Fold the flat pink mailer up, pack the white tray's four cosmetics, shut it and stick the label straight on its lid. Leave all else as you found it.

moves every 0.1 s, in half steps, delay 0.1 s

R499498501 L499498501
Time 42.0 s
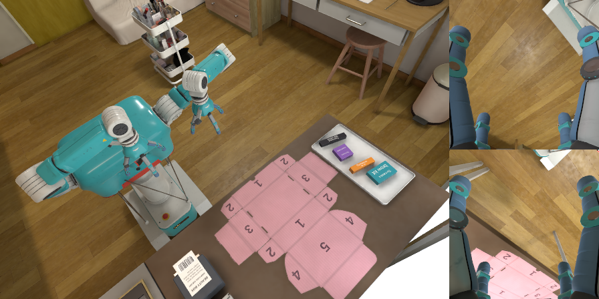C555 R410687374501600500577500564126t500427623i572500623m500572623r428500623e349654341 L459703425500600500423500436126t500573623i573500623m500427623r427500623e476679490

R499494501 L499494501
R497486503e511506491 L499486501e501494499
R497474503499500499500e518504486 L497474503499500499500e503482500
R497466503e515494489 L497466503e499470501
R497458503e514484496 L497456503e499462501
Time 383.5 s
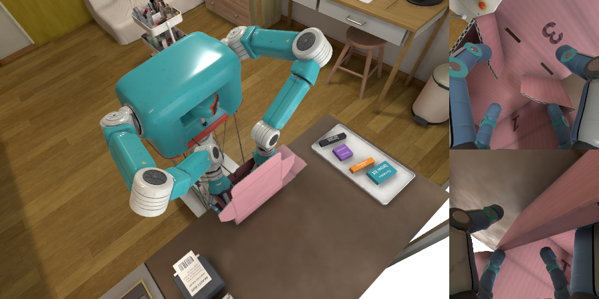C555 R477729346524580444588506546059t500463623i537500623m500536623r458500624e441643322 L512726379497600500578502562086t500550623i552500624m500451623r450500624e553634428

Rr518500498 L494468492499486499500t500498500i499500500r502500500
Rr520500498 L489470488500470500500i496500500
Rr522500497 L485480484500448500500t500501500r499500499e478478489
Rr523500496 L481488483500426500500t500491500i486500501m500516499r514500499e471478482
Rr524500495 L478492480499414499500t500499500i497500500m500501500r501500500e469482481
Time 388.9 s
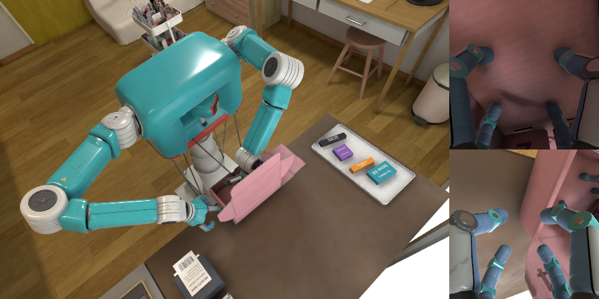C555 R462714331540588527586454521049t500469623i531500623m500531623r469500623e374641313 L497742367499600500410499544082t500548624i548500623m500452623r451500623e529636410

R485500444487454470500
R499498443490464475500
R517498448494478486500 Lt500501500i501500501r503500501
R533500457497490495500e535512485
R544500478e543504485
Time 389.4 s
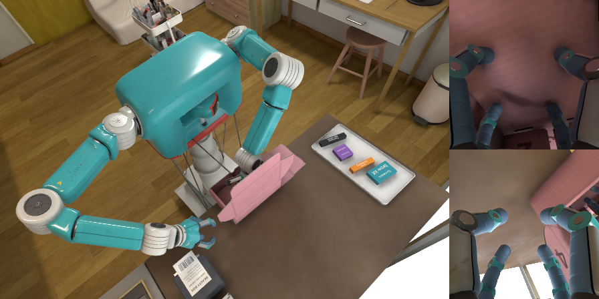C555 R463714318547582532568443546049t500469623i531500623m500531623r469500623e370645313 L497742367499600500410499544082t500548624i548500623m500452623r451500623e529637410

R545498497
R532498521 Li502500502
R515498537 Lt500501499
R494500549
R482498551 Lr504500500
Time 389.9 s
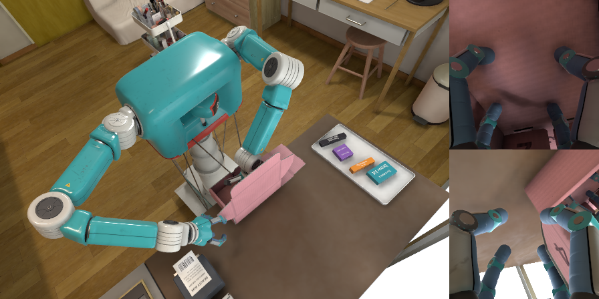C555 R470714324547582532567443547049t500469623i531500623m500531623r469500623e377645311 L497742367499600500410500544083t500549623i547500623m500452623r451500623e529636410

R483498555 Lt500499500
R494498558m500502501 Li503500501
R508498560503504503500m500504501e515486498 Li504500501r506500501
R520498558509512505500m500506501e532486494
R530496553515524510500m500507501 Li504500501
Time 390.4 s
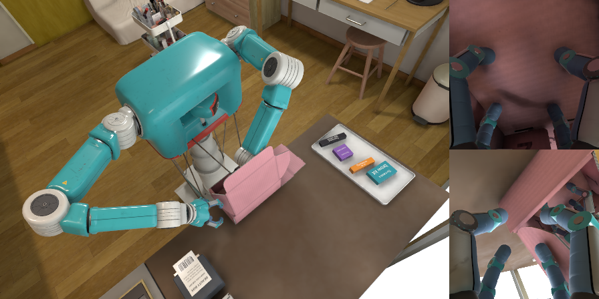C555 R470714338548582533570442542045t500469623i531500623m500527622r469500623e378642311 L497742367499600499410500544082t500548623i547500623m500452623r450500623e529636410

R537498546519532514500m500508501
R534498531516530512500m500507501 Li504500501r506500501
R522498514512522508500m500506501 Li505500501r507500501
R494498495m500505501
R469500478501500501500
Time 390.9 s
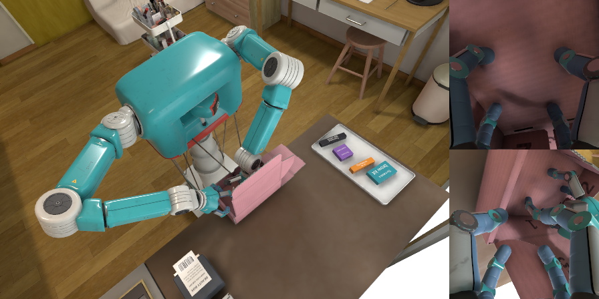C555 R475714345548582533582445518052t500469623i531500623m500533623r469500623e385641310 L497742367499600499410500544082t500548623i548500623m500452623r451500623e529636410

R441500464501502501500
R425498460503508505500t500496500i505500500m500506500r495500500 Lr507500501
R429496480504520517500t500487500i513500500m500513499r487500500
R445496505502530528500t500484500i516500500m500513499r484500500e477472517 Li505500501
R471496533498532538500i513500500m500509499r487500500 L501518501
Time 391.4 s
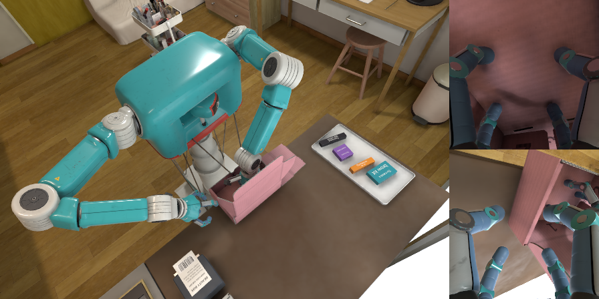C555 R459714339544585529587452508067t500461623i538500623m500542624r462500623e370640314 L497742368500600499410500544082t500548623i548500623m500452623r451500623e529636410

R489494549494532543500m500504500
R498496544492526536500 Lr508500501
R502498528494518524500
R501498514 Lt500500501
R500498503500502503500 Li505500501
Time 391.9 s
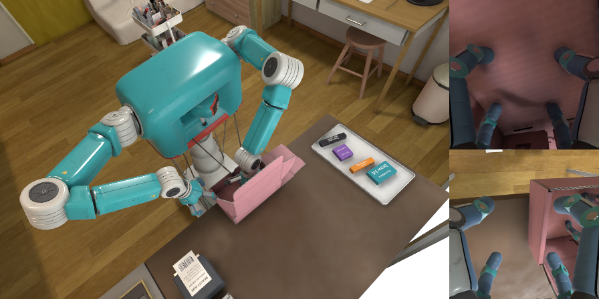C555 R456714349522596517597480488083t500452623i548500623m500548623r452500623e383632313 L497742368500600499410500544082t500548623i548500623m500452623r451500623e529636410

hold
Lr508500501
hold
L501516501
Lt500501500
L500514503
R500498500 L500512506499498499500
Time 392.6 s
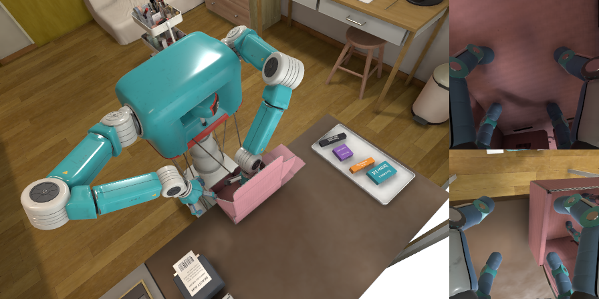C555 R456714349522596517597480488083t500452623i548500623m500548623r452500623e383633313 L497742368499600500410499544082t500548624i548500623m500452623r452500623e529636410

L501512508i505500501
L499512513500496500500t500500499
L500512516500494500500
L500512516i501500500r503500501
L498508514500496500500i497500500
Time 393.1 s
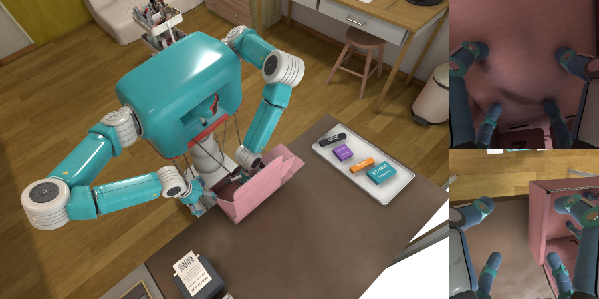C555 R456714349522596517597480488083t500452623i548500623m500548623r452500623e383632313 L497742369500600499409500542083t500548623i555500624m500452623r458500623e529635410

L497504513500494500500i495500500r498500501
L498486509500494500500i493500500r495500501
L498464506499490499500i493500500r493500501
L493434502497476497500i496500500r494500500
L490416502499464499500
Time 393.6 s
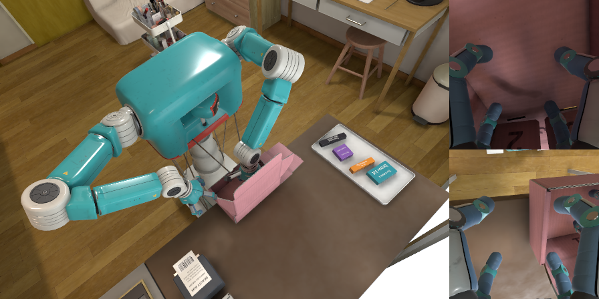C555 R456714349522596517597480488083t500452623i548500623m500548623r452500623e383632313 L497737371501600499406501535083t500548623i549500623m500452623r455500624e529631411

L495418506497462503500e498438530
R501498501499500501500 L505430515496464504500t500501500i501500500m500498500r497500499
R509500508497500503500 L526454534491476510500
R520500520495500506500 L544476553487490518500
R539502537491498510500 L561486570483498522500r499500500
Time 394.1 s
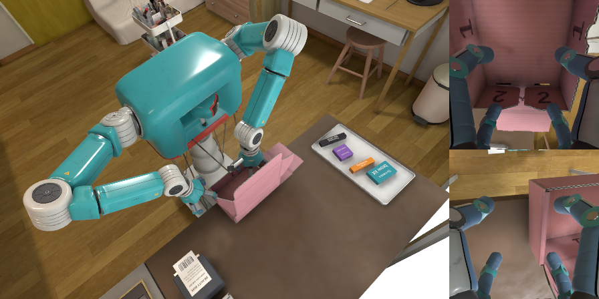C555 R458714350519597515598482488083t500452623i548500623m500548623r452500623e388632312 L502719378494600492400495506085t500549623i549500623m500451623r451500623e535614425

R557504550485496516500 L570490581479500527500
R567506557483496519500e658482520 L567494587476500527500e590490612
R571506558484496521500e657484537 L559500590476498527500e591510624
R568510541487496515500 L547506595475496528500e601540646
R564514522491496510500 L538516598473492530500e598574664
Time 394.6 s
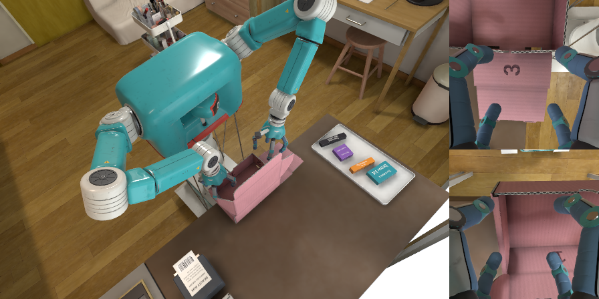C555 R473716363504600503600496493083t500452623i548500623m500548623r452500623e420629317 L518718398473592473404474508085t500549623i549500623m500451623r450500623e556612449

R551522503495498506500 L528518592473492527500e575588674
R539528489 L523516582476492524500e543588669
R527532481 L521520570480492520500e517584649
R518536486 L517526556484494515500e503570617
R511542491 L516530549487494512500
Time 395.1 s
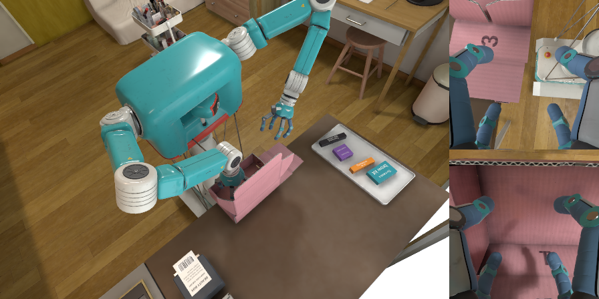C555 R485723362500600500600500494083t500452623i548500623m500548623r452500623e435634322 L525724420457576451411455509085t500549623i549500623m500451623r450500623e572634494

R509542492 L515534543488494511500
R505536494 L512540540489496509500
R503526497 L509548538491496508500
R503522497 L508552536491496508500
R501512499 L507546531492496506500
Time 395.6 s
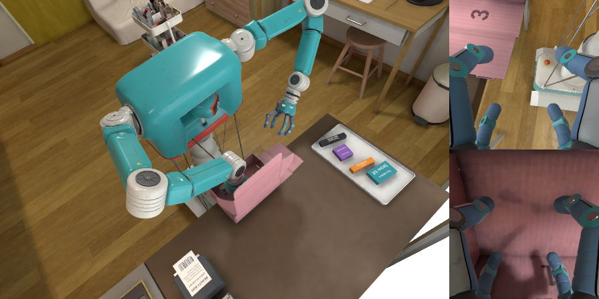C555 R487734360500600500600500494083t500452623i548500623m500548623r452500623e439642321 L529737432453565440416447509085t500549623i549500623m500451623r450500623e568652516

L504536525493496505500
L500520516
L499508507
hold
hold
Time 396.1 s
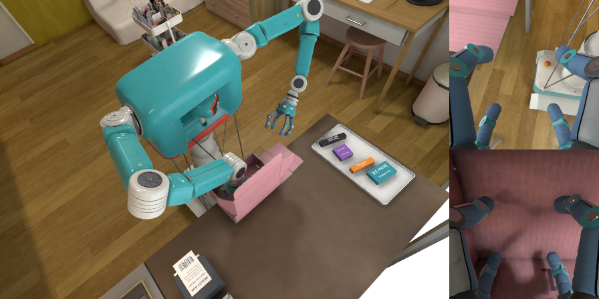C555 R487735360500600500600500494083t500452623i548500623m500548623r452500623e439643321 L530742435452562437417445509085t500549623i549500623m500451623r450500623e567657520

R499498501
hold
hold
hold
R497498503
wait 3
R499502499 L500502500
R499506499 L503510500
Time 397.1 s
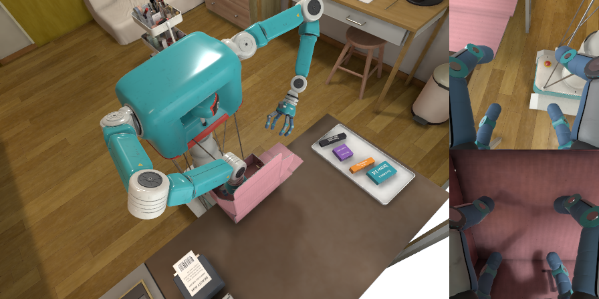C555 R487735360500600500600500494083t500452623i548500623m500548623r452500623e439643321 L530742435452562438417445509085t500549623i549500623m500451623r450500623e567657520

R498514496500502500500e501506499 L507530498500502500500e501536501
R497520495 L508550497500504500500e500558500
R494522495500502500500 L504558490500504500500e502566491
R494520495499504501500 L498552482
R497516495 L486530477
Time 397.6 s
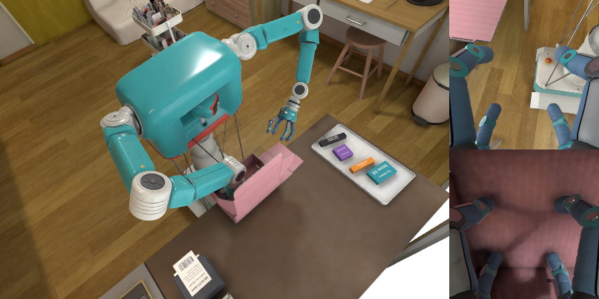C555 R486740359500600500600500493083t500452623i548500623m500548623r452500623e439645321 L531752434451562438417445511085t500549623i549500623m500451623r450500623e567668519

R495516493 L479504476
R495516493 L480480480
R496516496500502503500 L488464484
R496516499 L489452485501504499500i502500500
L491446484504508496500i503500500
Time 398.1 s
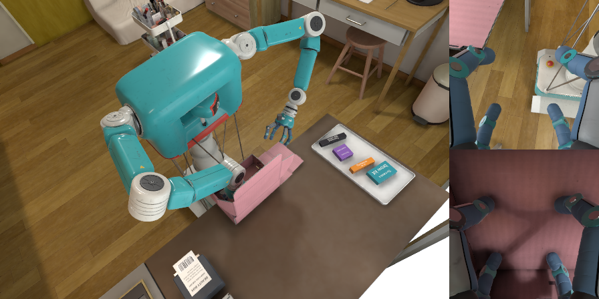C555 R486740358501600500600499492083t500452623i548500622m500548623r451500623e438646320 L527752429451562438417445511085t500549623i547500623m500451623r450500623e570670513

Rr501500501 L489446477508512494500i504500500
Ri502500501 L488448471509514492500
Rr502500501 L490452467508516491500
Ri502500502m500501501 L492458464507518493500e513450434
L499464456505518494500e509470441
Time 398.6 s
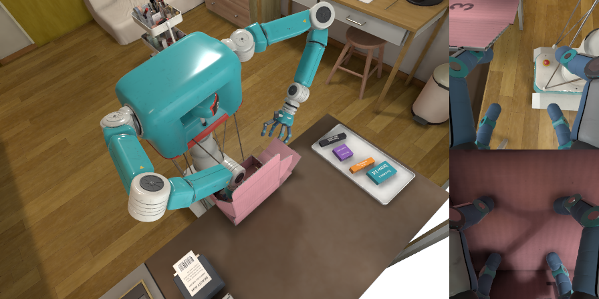C555 R486740358501600500600499491083t500452623i547500622m500548623r451500623e438646320 L524738421448569449415450518085t500549623i549500623m500451623r450500623e575652497

Ri503500502r502500501 L507468450504518496500i502500499e507490456
Rm500501501 L511472448501518499500e506500460
Rr503500501 L508474449500516500500e506504463
Rm500501501 L504474447500512500500e505500459
Ri504500501 L498474448e503496457
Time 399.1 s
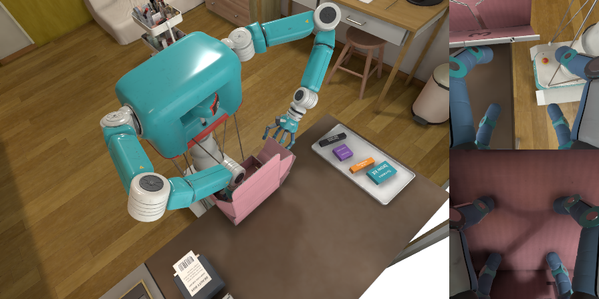C555 R486740358501600500600499492083t500452623i547500623m500548623r451500623e438646320 L525731408443571459418451530085t500549623i549500623m500451623r450500623e577651486

Rr503500501 L490476448i502500500
L483478450500496500500
Ri505500501r504500501 L475484453500492500500
Rm500502501 L470488455500488500500i500500501m500501500r501500500
L466492457501488499500t500494500i490500500m500510500r510500500
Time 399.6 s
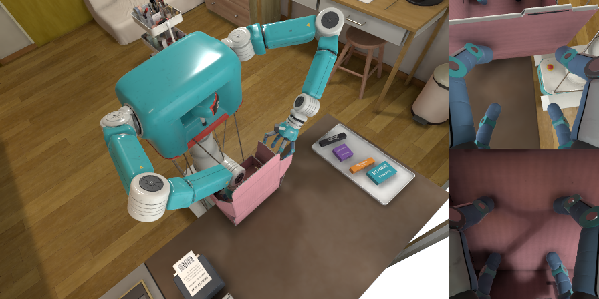C555 R486740358501600500600499492083t500452623i547500623m500548623r451500623e438646320 L522726396443571458418451529085t500549623i549500623m500451623r450500623e577648475

L468496461501488499500t500485499i479500498m500521498r521500498
Ri506500501 L471500466503492497500t500477497i468500493m500532493r532500493
Rm500502500r505500501 L474504472505496494500t500499500i502500500m500499500r499500500
L480512477511498488500t500508502
L488518481513498482500t500514503i517500503
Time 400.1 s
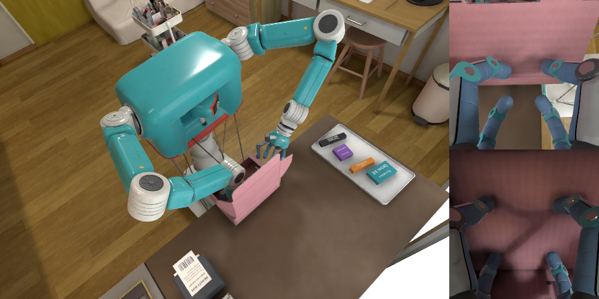C555 R486740358502600500600498492082t500452623i547500623m500548623r451500623e438646320 L513726386449574456414453521049t500533621i529500621m500470621r470500621e570636453

Ri507500501 L492516488516498479500t500512502i513500502
L495514493519498479500t500503500i511500502
Rm500502500 L498510496515500484500t500499500i509500502
L501506499509500490500t500499499i501500501m500501500r501500500
Ri507500501m500502500 Lt500494499i489500499m500509499r509500499
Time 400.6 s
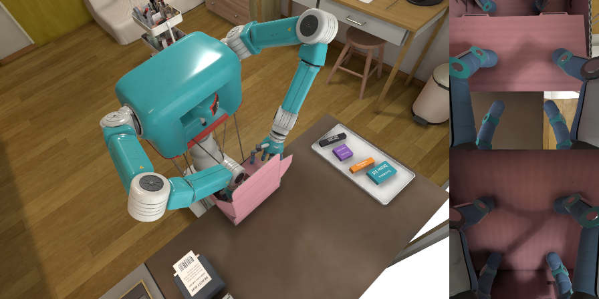C555 R486740358501600500600499492083t500452623i548500623m500548623r452500623e438646320 L511729384462586465408465515075t500546623i546500623m500458623r458500623e555622437

Lt500487498i478500496m500518497r518500497
Rr505500500 Lt500480496i469500492m500526493r526500493
Lt500486498i481500496m500514497r514500497
Lt500495499i490500498m500502499r503500499
Ri507500500 L497504500t500502501i497500500m500496501r496500501
